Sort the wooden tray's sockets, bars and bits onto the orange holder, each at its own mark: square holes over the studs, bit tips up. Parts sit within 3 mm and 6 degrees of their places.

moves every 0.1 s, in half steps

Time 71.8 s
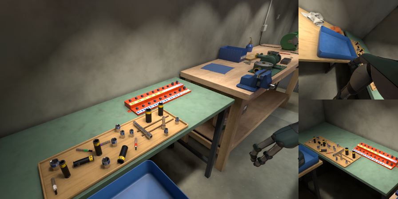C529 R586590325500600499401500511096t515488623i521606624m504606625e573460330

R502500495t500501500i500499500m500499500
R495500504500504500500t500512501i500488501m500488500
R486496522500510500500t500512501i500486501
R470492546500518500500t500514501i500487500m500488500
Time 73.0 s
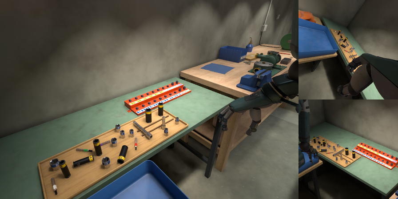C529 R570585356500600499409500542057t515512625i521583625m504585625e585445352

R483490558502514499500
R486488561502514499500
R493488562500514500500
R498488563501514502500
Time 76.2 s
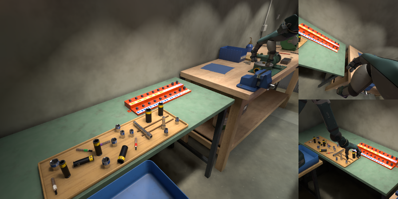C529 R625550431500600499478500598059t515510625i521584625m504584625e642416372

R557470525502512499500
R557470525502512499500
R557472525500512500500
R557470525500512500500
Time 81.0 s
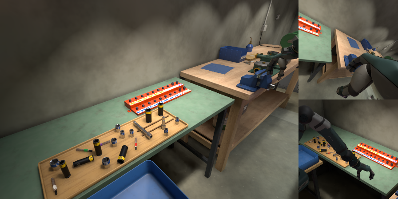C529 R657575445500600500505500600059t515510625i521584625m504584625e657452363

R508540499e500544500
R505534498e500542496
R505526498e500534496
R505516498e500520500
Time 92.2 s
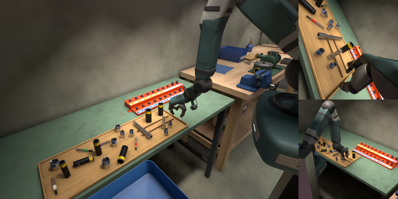C529 R533619426511598518413501550019t515523624i515570626m506543574e563478397

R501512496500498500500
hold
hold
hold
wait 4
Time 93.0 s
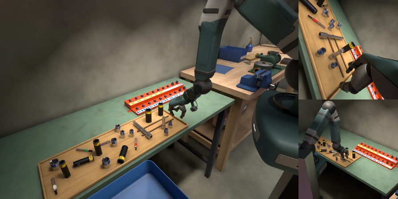C529 R533620426511598518413501550019t515523624i515570626m506543574e562479397

R497490497498504502500i500499500
R492482492495506505500t500504500i500494499m500500499
R487484487493508506500t500500501i500499500m499500500
R484490485491510506500t500505499i500494499m500500499
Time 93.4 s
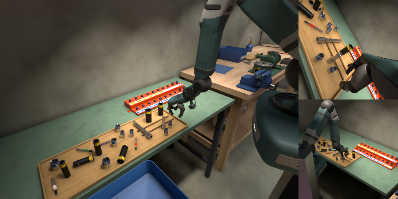C529 R531617424508599514415500553016t515525625i515568625m506543574e563477395

R483496487489510507500t499500500i500501500m500500501
R482500485489510507500t499500500
R482506485489510507500t500498500
R485510487491510506500
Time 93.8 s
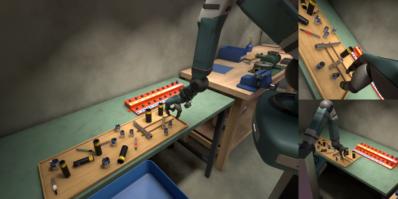C529 R526617421505600506420501560015t515525624i515568625m506543575e561477393

R490514490495508505500
R494516493497504503500
hold
R502504498
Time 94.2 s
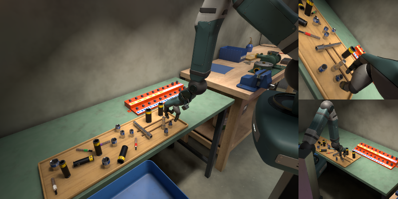C529 R525620420503600503421501562016t515525624i515568625m506543575e559479394

hold
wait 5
R502496500498504502500
R502490500497508505500t500505499i500496499m500500499
R502490498495510505500t500500501i500501500
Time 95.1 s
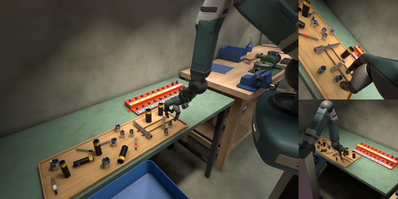C529 R525618420501600501424500565013t515527624i516566625m506543574e559479394

R502496498495510505500t501506499i501495499m500500498
R502498498495510507500t501512497i501489497m500500497
R504500499495510507500t500503500i500499500m500500501
R504500499495510507500t500495501i499505501
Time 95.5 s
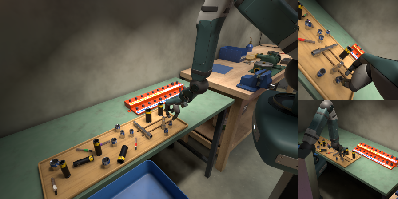C529 R525618419497600498429499570005t516533623i516562624m506543573e560478394

R502500500495510507500t499492502i499507502
R502500500495510505500
R502500500495510505500
R502502498495510507500
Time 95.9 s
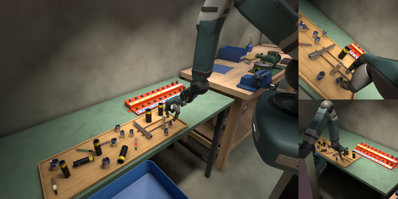C529 R525618419492600495435499576014t515526624i515567625m506543575e560479394

R503502497495512507500
R504502499495512507500
R502502500495510507500
R502502498495510505500
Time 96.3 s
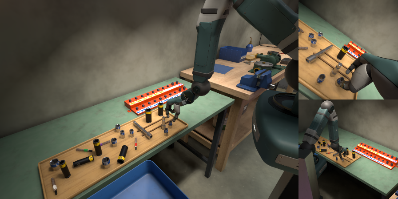C529 R524618419487599492441499581014t515526624i515567625m506543575e559479395

R503502497493512506500
R504504499494512508500
R502504500495512507500
R502504500495510507500
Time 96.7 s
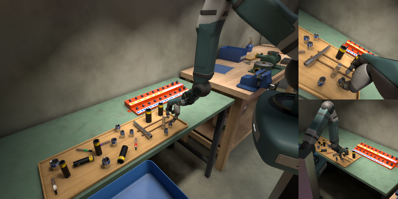C529 R524619418481598489448500586014t515526624i515567625m506543575e559480395

R503508497495510507500
R503514497495510507500
R502520500495508505500
R502522500
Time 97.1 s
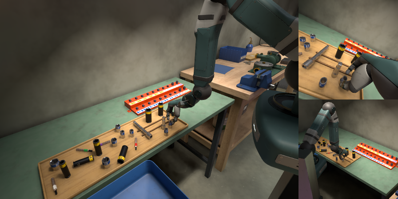C529 R524622418476596487454501589014t515526624i515567625m506543575e557483397

R504520499500502502500
hold
R502504500500500500500
hold
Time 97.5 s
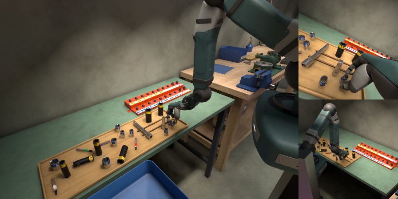C529 R524624418476596487454500589014t515526624i515567625m506543575e556486398

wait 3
Rt500506500i500496500
hold
Ri500496500
Rt500505500i500496500
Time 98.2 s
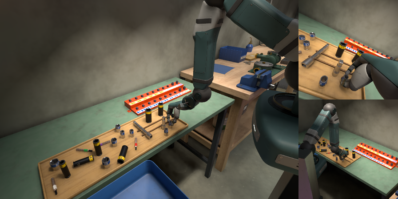C529 R524624418476596487454500589007t515531624i516563625m506543575e556486398

Rt500504500i500496500
Rt500505500i500499500
Rt500503499i500497499m500500499
Rt501505498i501494498m500500497
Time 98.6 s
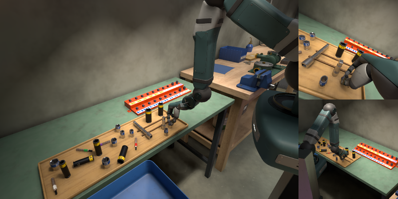C529 R524624418476596487454500589004t515534625i515562626m506543574e556486398

Ri501493498
Rt500506498i501493498m500500497
Rm500500497
Rm500500497
Rm500500497
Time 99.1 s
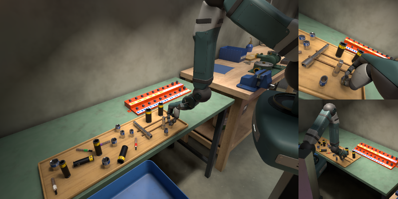C529 R524624418476596487454500589003t515534624i516561625m506544569e556486398

hold
R502500500500498500500m500500497
R502502500505490493500
R500504498507480486500
R498504498511474483500
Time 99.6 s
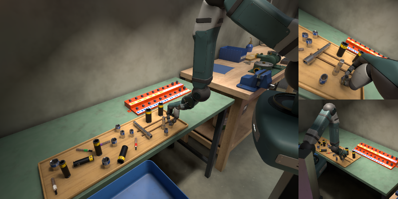C529 R524624418480597488450500587003t515534624i516561625m507544566e556485398

R498502498511472483500
R497502497513472485500
R499502496513472487500
R499502496513472487500
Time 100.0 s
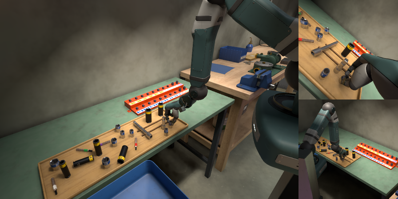C529 R524624418495600495432500573003t515534624i516561625m507544566e556484396

R499504496513472487500
R499504496513472487500
R499502496512474489500
R499502496509484494500
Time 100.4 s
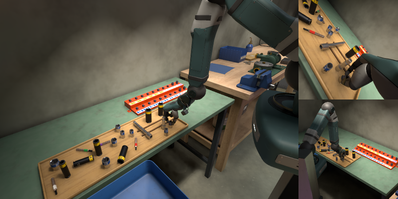C529 R524625418504600505419501558003t515534624i516561625m507544566e555484395

hold
R502504498
hold
hold
hold
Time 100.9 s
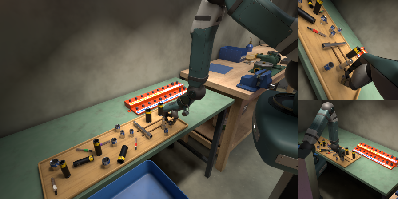C529 R524625418505600506417500556003t515534624i516560625m507544566e555484395

R502484500t501509498i501491498m500501499
R498462500t501510497m500501498
R488442511i501490497m500501498
R475430524498502500500m500500498
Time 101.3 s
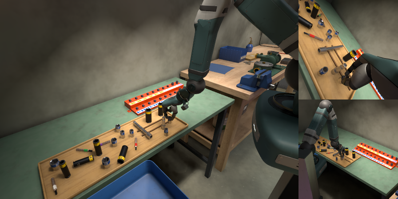C529 R522616419505600506417500556003t515535624i515560625m507545564e558478392

R458434540498504500500i502490497
R446446551498504502500m500500499
R435456560498504502500
R432464564
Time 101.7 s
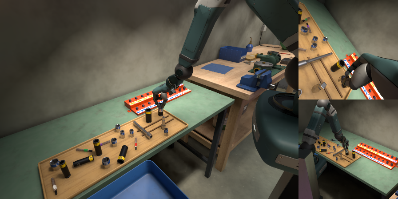C529 R509605430504600504419501559002t515535624i516560625m507545563e563473389

R429470567498504500500
R427476570498504502500
R427482570498504502500
R427490570498504502500
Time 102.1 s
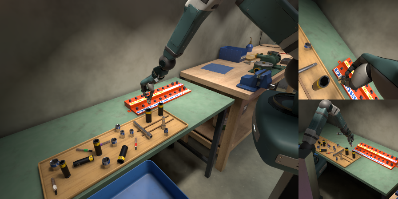C529 R493600445504600503421501561002t515535624i516560625m507545563e560477392

R427502570498504502500
R431518567501504504500
R443542556501504504500
R458558542
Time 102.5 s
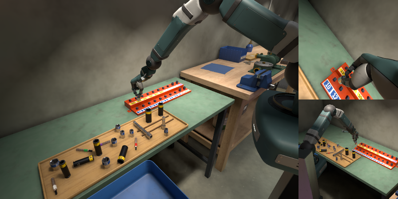C529 R479606458503600501422501563002t515535624i516560626m507545563e553490399

R477562526
R490556510
R500542502500500502500
R502526500
